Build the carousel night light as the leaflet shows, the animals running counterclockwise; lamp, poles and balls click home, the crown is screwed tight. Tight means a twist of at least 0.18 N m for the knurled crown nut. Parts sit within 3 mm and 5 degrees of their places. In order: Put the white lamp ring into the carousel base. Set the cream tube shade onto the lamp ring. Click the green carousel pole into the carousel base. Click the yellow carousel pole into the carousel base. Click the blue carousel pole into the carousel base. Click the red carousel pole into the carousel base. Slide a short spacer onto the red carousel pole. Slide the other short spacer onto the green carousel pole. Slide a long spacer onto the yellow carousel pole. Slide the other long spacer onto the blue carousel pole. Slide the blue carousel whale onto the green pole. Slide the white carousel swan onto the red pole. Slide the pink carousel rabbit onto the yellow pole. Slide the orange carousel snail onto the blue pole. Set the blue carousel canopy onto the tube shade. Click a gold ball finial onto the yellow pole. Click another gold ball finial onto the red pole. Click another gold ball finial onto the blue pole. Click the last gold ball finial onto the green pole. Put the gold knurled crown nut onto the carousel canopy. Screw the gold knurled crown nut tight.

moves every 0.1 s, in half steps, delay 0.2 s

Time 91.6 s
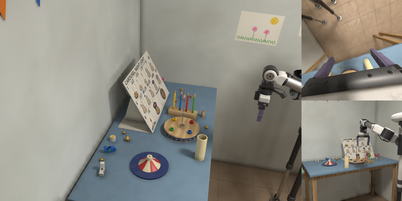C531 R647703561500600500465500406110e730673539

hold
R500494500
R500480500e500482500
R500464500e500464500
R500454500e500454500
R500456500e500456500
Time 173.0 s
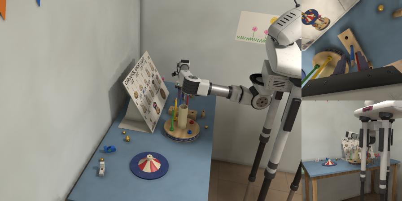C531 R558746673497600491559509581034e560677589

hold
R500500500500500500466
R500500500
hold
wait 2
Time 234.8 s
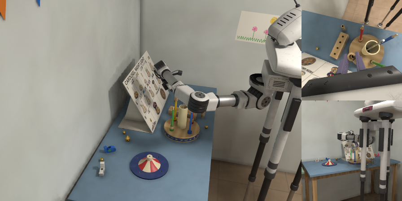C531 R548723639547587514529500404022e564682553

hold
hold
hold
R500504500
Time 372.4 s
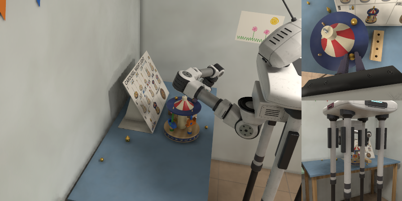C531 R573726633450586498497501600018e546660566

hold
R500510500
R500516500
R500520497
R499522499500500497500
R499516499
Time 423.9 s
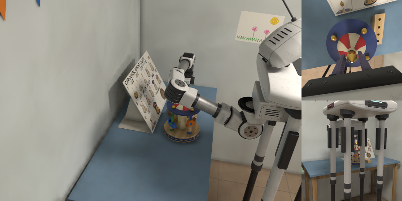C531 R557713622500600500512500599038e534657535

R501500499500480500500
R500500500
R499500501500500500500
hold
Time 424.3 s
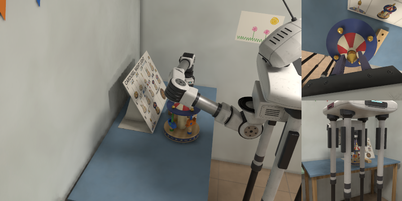C531 R557713622500600500475500597038e535655535

hold
R501500499500512500500
R501500499500532500500e494516500
R501500499500560500500
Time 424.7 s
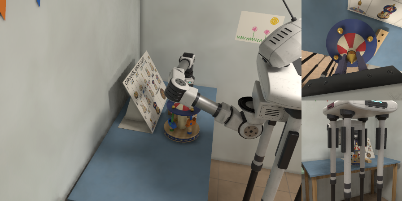C531 R557713622500600500475500597027e535655535

R501500499500586500500
R501500499501600501500
R501500499501606501500
R501500499500608500500
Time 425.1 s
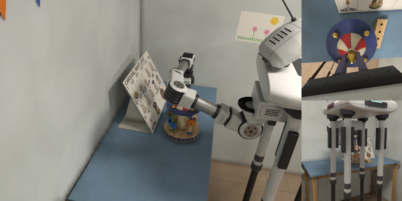C531 R557713622500600500516500599027e533659536

R501500499501608499500
R501500499501606499500
R501500499500606500500
R501500499500606500500e494530505
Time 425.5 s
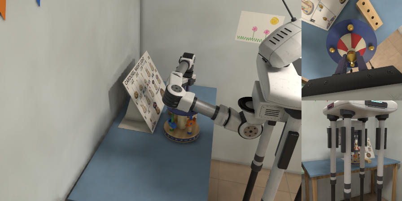C531 R557713623499600500581500559027e532664537

R500500497500606500500
R500500497500608500500e499504499
R500500497500608500500e502490496
R500500497500606500500
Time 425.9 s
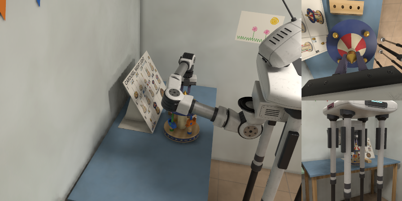C531 R557713623500600500599500485027e531670538

R499500499500606500500
R500500500500606500500e500496497
R499500499500606500500e502486496
R499500499500606500500
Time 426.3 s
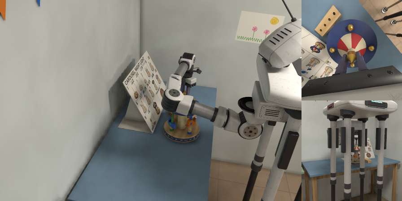C531 R557713623500600500559500419027e531670538

R499500499501606501500
R500500500503606500500e500498497
R500500500501606499500e502488496
R500500500501606499500
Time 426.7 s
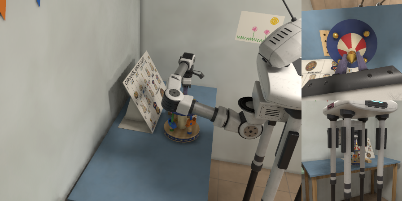C531 R557713622500600500485500401027e531670538

R500500500503606500500
R500500500503606500500
R500500500501606499500
R500500500501594499500
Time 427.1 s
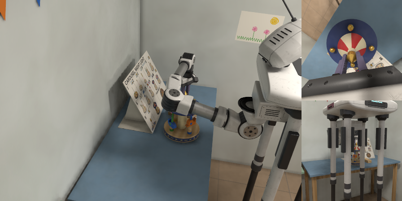C531 R557713622500600500419500441027e531670538

R500500500501574499500
R500500500500546500500
R500500500500520500500
hold
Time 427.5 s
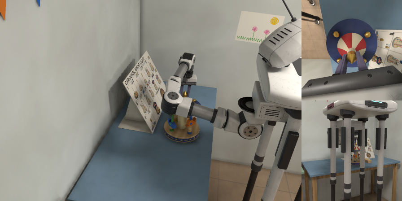C531 R557713622500600500400500505027e530674539

hold
R500500500500500500511
hold
hold
hold
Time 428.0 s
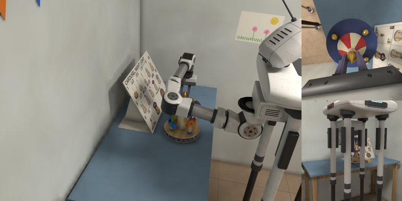C531 R557713622500600500401500514027e530674539

R500500500500496500500
R500500500500478500500
R500500500499456499500
R501500499499428499500e505460490
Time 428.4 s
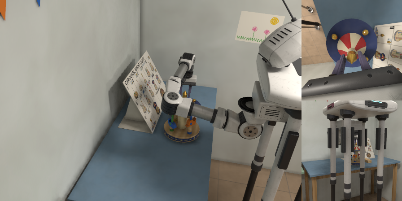C531 R557713622500600500401500513038e530674539

R500500500500406500500
R499498499500396500500e506460489
R500500500500394500500
R500500500500394500500
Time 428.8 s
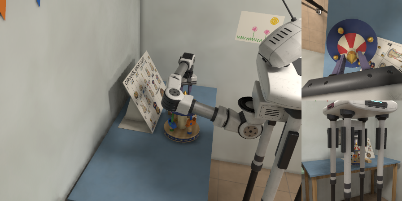C531 R557713622500600500407500464038e531668537

R500500500500394500500
R500500500499394499500e503490497
R500498500499394499500
R500500500500396500500
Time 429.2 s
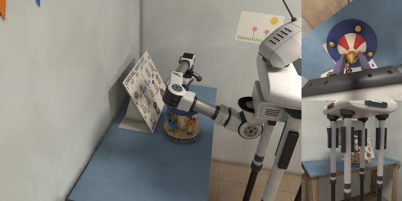C531 R557713622500600500459500409038e532662536

R500500500500396500500
R501500499500394500500
R500500500500394500500e504486499
R500500500500394500500e497508500
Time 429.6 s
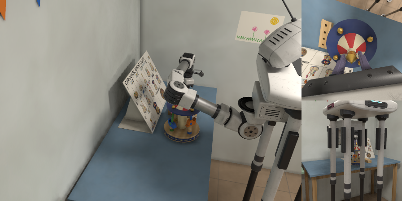C531 R557713622500600500535500406038e534658536

R499500501500394500500e496512501
R500500500500394500500
R500500500500396500500e499504501
R500500500500396500500e497508500
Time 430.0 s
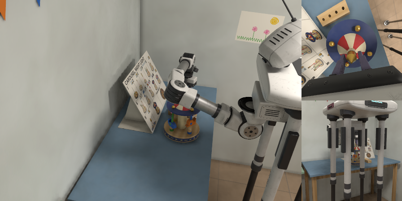C531 R557713622500600500591500459038e534657535

R500500500499394499500e500498500
R500500500499394499500e499502499
R500500500500394500500
R500500500500394500500e499504499
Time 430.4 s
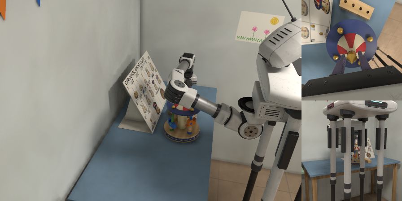C531 R557713622500600500597500526038e534657535

R500498500500394500500e497508500
R500502500499394499500
R500500500499398501500e499504501
R500500500499416501500
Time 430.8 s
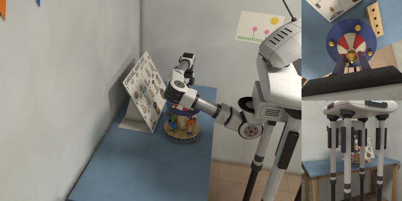C531 R557713622500600500541500591038e534658535

R500500500500440500462e500502500
R500500500500468500500
hold
R500500500
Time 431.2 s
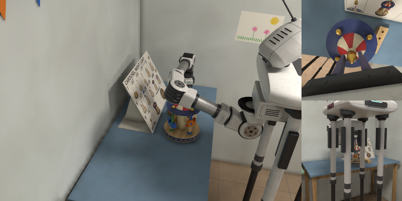C531 R557713622500600500480500598038e534658536

hold
hold
R500500500500504500500
R500500500500522500500
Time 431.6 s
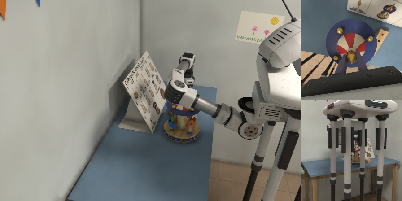C531 R557713622500600500476500597027e534658535

R500500500500544500500
R499500499500572500500
R499500499500594500500
R500500500500604500500
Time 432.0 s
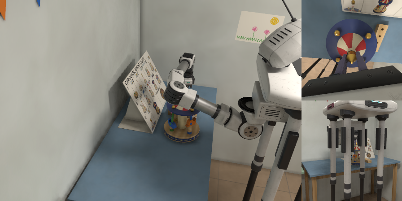C531 R557713622500600500499500600027e534659536

R500500500500606500500
R500500500500606500500
R499500499500606500500
R499500499500606500500
